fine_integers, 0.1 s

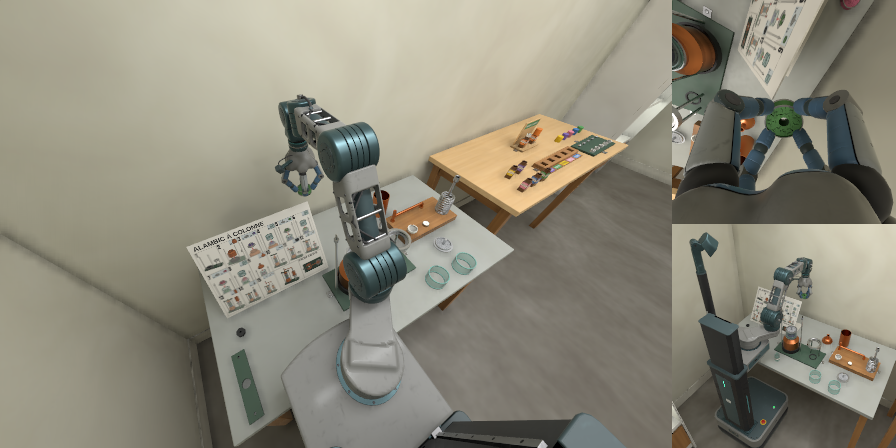R 623 -107 316, 1 0 -100, 95 -31 1, 42, tips 0 -31 156, 30 0 156, 0 31 156, -31 0 156. Base. Camera 7 123 838, 57 -34 -75, -51 -86 0
62349,-10741,31552,25320,18447,125,4220,0,-3050,15576,3034,0,15617,0,3070,15615,-3088,0,15605,0,0,0

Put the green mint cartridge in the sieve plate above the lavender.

57606,-12810,32695,22925,21439,-55,2713,0,-894,14577,-320,0,13765,0,-232,13814,213,0,13808,4,0,1
